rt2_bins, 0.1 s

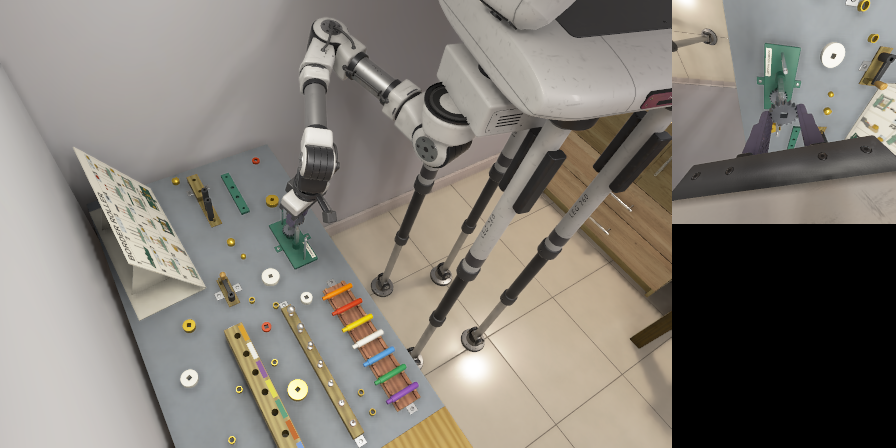R 569 -3 143, 12 -17 -98, 83 55 1, 36. Base. Camera 761 652 1056, -25 -54 -81, -95 29 10

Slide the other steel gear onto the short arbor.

0 128 128 125 128 128 128 255 128 128 128
